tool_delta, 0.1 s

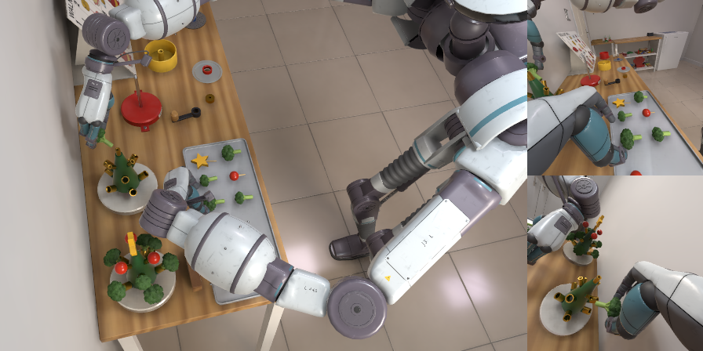R -331 1089 784, -16 99 -5, -21 -8 -97, 23, tips 21 29 153, 22 88 155, 9 56 79. L -74 1203 679, 40 90 17, 39 0 -92, 37, tips 21 -18 154, 21 -97 155, 8 -55 93. Base. Camera 1279, 7 85 53, 100 -8 0

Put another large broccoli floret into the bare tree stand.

R489506539500495505485t500508499i501492498m500500500 L500500499500500500501t500500500i500500500m501500501 B500500500
